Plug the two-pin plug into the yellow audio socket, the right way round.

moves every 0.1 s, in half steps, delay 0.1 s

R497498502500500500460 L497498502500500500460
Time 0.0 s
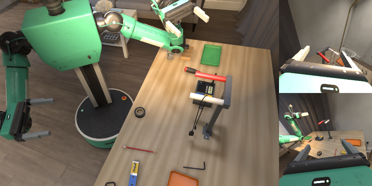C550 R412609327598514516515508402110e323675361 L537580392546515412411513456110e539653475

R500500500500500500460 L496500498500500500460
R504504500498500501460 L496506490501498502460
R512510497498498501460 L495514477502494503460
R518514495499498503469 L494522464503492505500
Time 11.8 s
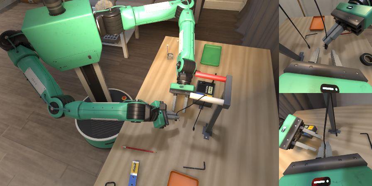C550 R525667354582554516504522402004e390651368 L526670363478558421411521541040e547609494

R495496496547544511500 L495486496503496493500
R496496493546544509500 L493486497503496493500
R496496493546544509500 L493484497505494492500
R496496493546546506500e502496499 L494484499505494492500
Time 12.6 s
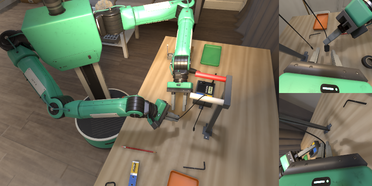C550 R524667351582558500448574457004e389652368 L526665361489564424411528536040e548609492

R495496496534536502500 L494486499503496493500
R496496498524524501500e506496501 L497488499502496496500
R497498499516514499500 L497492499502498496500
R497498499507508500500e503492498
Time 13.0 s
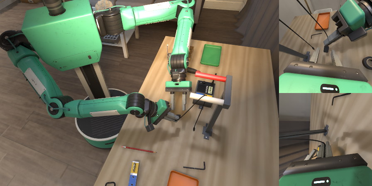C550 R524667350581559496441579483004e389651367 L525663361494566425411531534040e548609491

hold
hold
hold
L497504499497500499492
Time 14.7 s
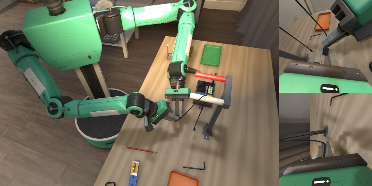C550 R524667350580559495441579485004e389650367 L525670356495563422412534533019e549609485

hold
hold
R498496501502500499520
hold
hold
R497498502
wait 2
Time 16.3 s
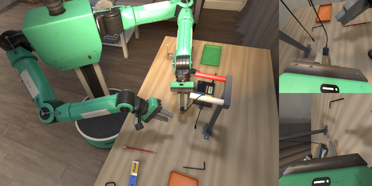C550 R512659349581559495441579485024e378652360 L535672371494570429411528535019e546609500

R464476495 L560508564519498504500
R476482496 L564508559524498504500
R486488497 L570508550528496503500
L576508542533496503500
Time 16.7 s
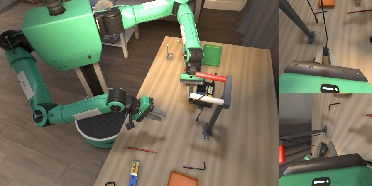C550 R506655347581559495441579485024e374652357 L549674384492581442409519538019e544609507

L574506534534494505500
L569506527534494505500
L562508520533494503500
L551506513527496502500
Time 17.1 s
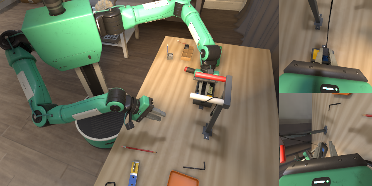C550 R506655347581559496441579485024e374652357 L565677390491593463407505537019e546609499

L536506508520496502500
L522502505514498500500
L511500502
L504498502
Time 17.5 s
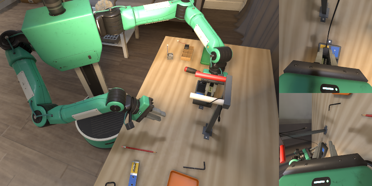C550 R506655347581559496441579485024e374652357 L571678391490596474407500536019e548609493

hold
L497496502500498500500
hold
hold
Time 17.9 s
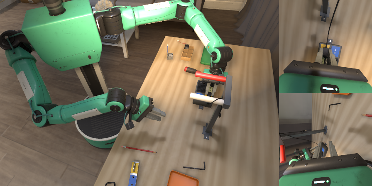C550 R506655347581559496441579485024e374652357 L571678391490596474407500536019e548609493

hold
L498500501
L501508502502502499500
L501516502503502498500
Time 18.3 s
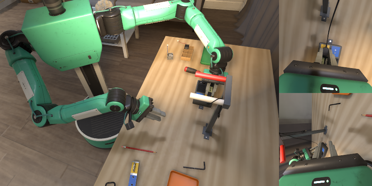C550 R506655347581559496441579485024e374652357 L572679391490596474407500536019e548609493

L499514503
L499506503
L499504503
L498506501
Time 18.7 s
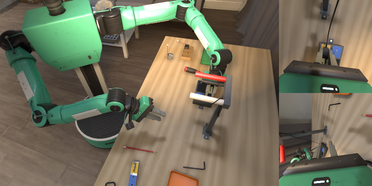C550 R506655347581559496441579485024e374652357 L572682392491596475407500536019e548609492

L497508499
L498508501
L498506501
hold
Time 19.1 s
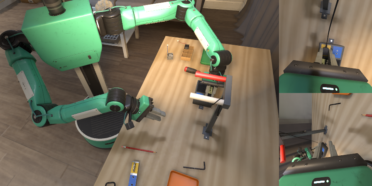C550 R506655347581559496441579485024e374652357 L572683392491596475407500536019e548609492

hold
L498506501
L498512501
L498516501
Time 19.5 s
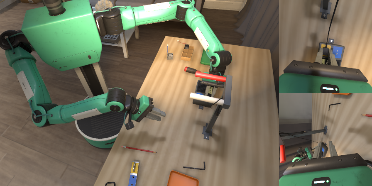C550 R506655347581559496441579485024e374652357 L572684392491596475407500536019e548609491

L498518501
L498520501
L498524501
hold
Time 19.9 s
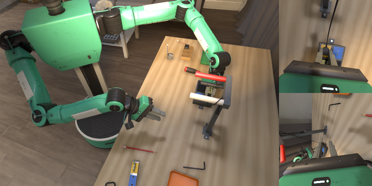C550 R506655348581559496441579485024e374652358 L572685392491596475407501536019e548609491

hold
L498508501
L498502501
R498498501 L498496501
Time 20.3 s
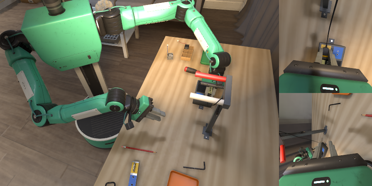C550 R506655347581559496441579485024e374652358 L572685392491596475407500536019e548609491

L498492501
hold
hold
L497494499500500500521
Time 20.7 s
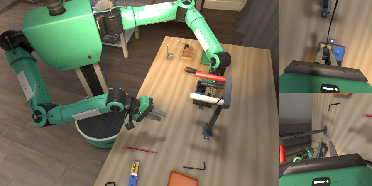C550 R506655347581559496441579485024e374652357 L572685392491596476407500536019e548609491

L497498499
hold
L498496504
L499480506
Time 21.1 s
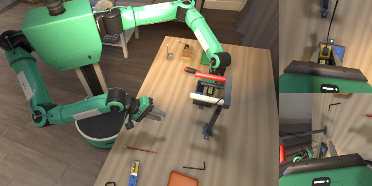C550 R506655347581559496441579485024e374652357 L572685391490596476407500536040e548609491

L499460510
L493436519
L488418526
L480410529
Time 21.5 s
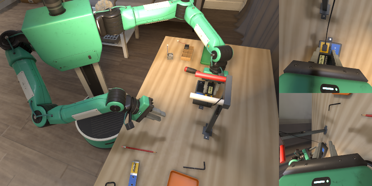C550 R506655347581559496441579485024e374652357 L571673395491596475407500536040e547608497

L475414528
L479436523
L485458517
L491478508500500500500
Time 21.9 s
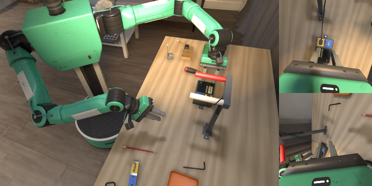C550 R506655347581559496441579485024e374652357 L567659400491596475407500536040e545608503

hold
hold
hold
hold
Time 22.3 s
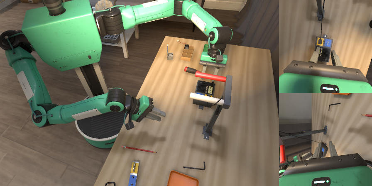C550 R506655347581559496441579485024e374652357 L567658400491596475407500536040e545608503

hold
hold
hold
hold
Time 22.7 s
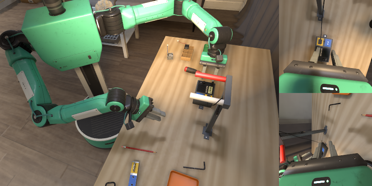C550 R506655347581559496441579485024e374652357 L567658400491596475407500536040e545608503

hold
hold
hold
hold
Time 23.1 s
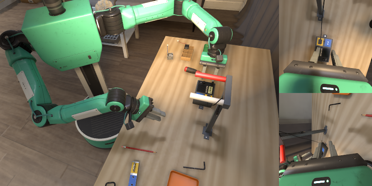C550 R506655347581559496441579485024e374652357 L567658400491596475407500536040e545608503

done
